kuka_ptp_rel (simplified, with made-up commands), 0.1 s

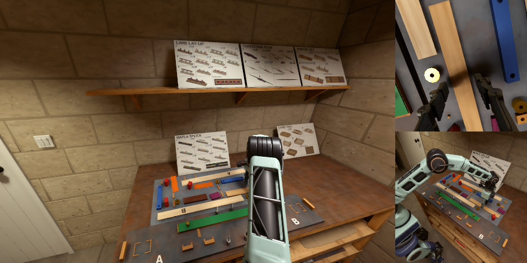R joints 29 53 -7 68 7 58 53, 551 -346 47, 0 0 -100, 100 -1 0, 54. Torso joints 418. Base. Camera 10 114 691, 90 -21 -39, -23 -97 0

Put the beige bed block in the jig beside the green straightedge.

PTP_REL {A1 0.00, A2 0.25, A3 0.01, A4 0.08, A5 0.03, A6 -0.34, A7 -0.02}
